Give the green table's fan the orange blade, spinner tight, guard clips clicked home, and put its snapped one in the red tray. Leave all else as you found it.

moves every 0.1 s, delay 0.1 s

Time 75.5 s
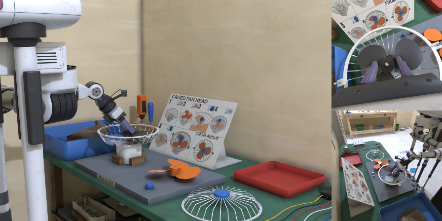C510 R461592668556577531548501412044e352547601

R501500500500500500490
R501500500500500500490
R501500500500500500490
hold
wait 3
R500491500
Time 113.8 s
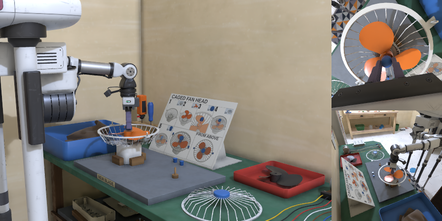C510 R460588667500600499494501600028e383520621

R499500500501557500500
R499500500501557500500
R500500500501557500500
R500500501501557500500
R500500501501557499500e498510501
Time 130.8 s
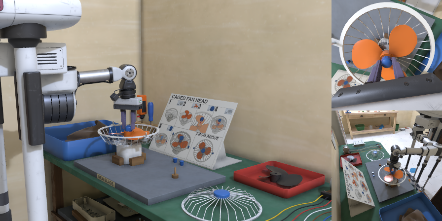C510 R460589667500600500406500535029e381537623

hold
R500499500500515500500
R500499500500528500500e501505501
R500499500500523500500
hold
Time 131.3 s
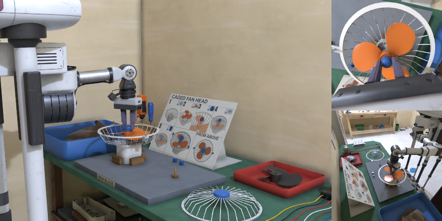C510 R460589667500600499415500552029e381538623

hold
hold
R499499500500501500512
hold
hold
hold
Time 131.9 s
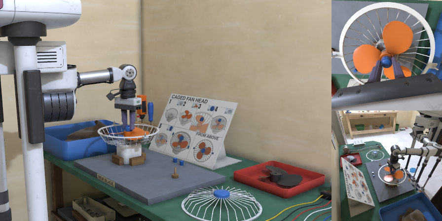C510 R460589667500600499420500560028e381539623

hold
hold
R500496500
R500487500
R503479496500499500529
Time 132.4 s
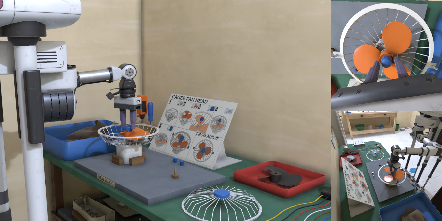C510 R459588667500600499420500560040e381538623

R507477491
R515482480499495501500
R524490467497489501500
R531497457495482502500
R533502453494475503500
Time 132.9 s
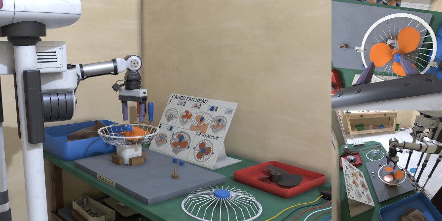C510 R467579657499600497414501550069e384533624

R534506452492471503500
R534508452491469502500
R535509453491468501500
R535509453491468500500
R535510453490469499500
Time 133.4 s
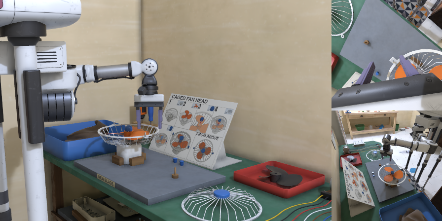C510 R485583633500599484400500500069e395533628

R535511454490469498500
R536511454491468496500
R536511455492468495500
R537511455492468495500e512504502
R537511456492469494500e515503502
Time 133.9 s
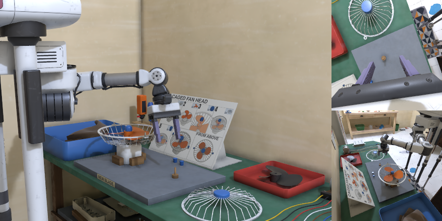C510 R503589609517595474416500446069e402538630

R537511456493469493500
R537511457494468492500
R537514458494468492500
R537514459495468492500
R536515460496469492500e542505501
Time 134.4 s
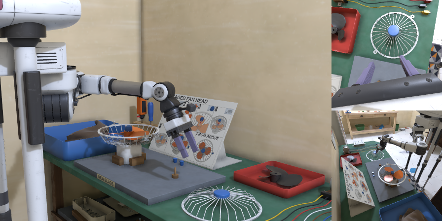C510 R522596587541589481458500409069e413538631

R535516460497470491500e551520498
R534518461498473491500
R532521463499478493500
R526522470500485495500e549526488
R517521481500492497500e532518490
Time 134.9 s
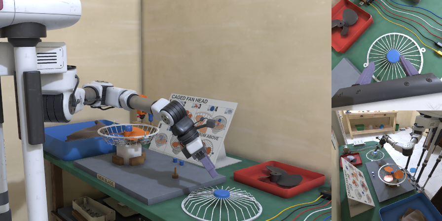C510 R539606567556583501502500400069e438547629

R509516491e515513494
R503509497e506506497
Re501502499
R500500500
hold
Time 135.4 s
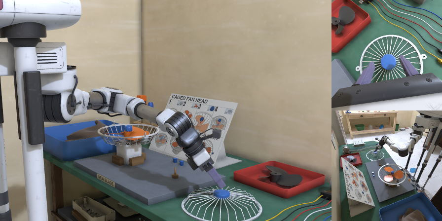C510 R543611564557582504507500400069e447553627

R502503500
R506508500500501500500
R508513499
R505515499500501500500
R502514500
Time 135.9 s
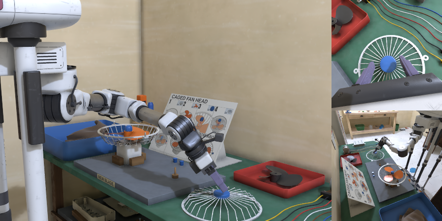C510 R545615563557582503506500400069e448555626

R500512500
R500509500
hold
hold
R500499500500500500460
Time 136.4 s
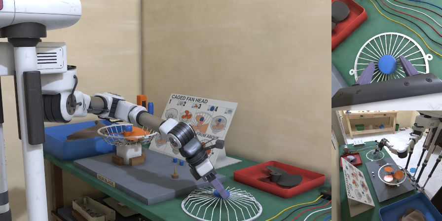C510 R545619564557582503505500400069e449558625

R500500500500500500460
R500500500500500500460
hold
R500500500500500500460
R500500500500500500490
R500500500500500500490
R500500500500500500490
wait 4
R500490500
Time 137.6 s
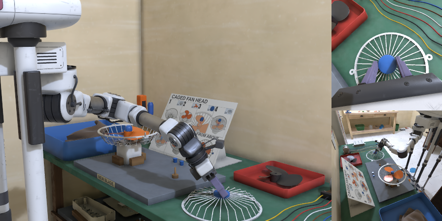C510 R545619564557582503505500400050e449558625

R499478501
R497462503e497476504
R494453507500499500500e493470505
R490448513501497500500e488466506
R485450518501495500500
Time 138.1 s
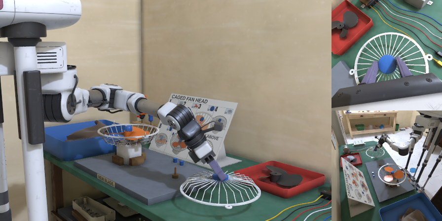C510 R544603565557582504506500400050e447550627

R480454525500494500500
R476457530500494500500
R472463534500493500500
R470468537500493500500
R468473540500493500500
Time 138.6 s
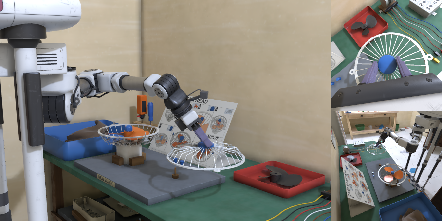C510 R532581579556582510517500402050e431536630

R466476542501493500500e445489499
R465479542501493500500e444492496
R465482543500493500500e443497493
R464486543500493500500
R464488544500493500500
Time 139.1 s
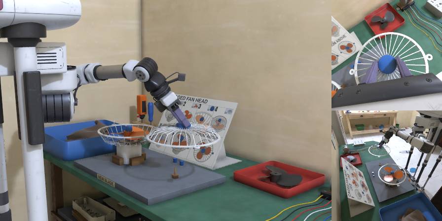C510 R514570601555582516529500404050e403532629

R464489544501493500500
R464490545501493500500
R463491544500493500500
R463492544500493500500
R463493544500493500500
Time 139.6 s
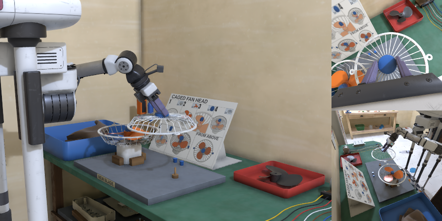C510 R495564623553582523540500408050e378535621

R463493544501493501500
R463494544500493501500
R463494544500493500500
R462494544500494500500
R462495544501494500500
